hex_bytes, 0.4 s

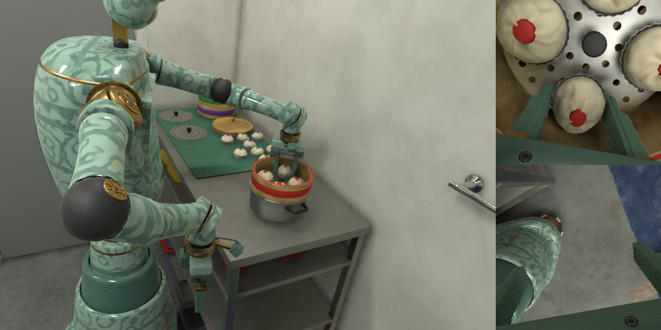R -52 686 629, -1 100 -1, 19 0 -98, 110. L 192 605 1103, 2 100 0, -96 2 26, 51. Base. Camera 1579, 5 47 88, 99 -10 0

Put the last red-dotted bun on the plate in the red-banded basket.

8008008008008008000008088178708008008008CB800800800
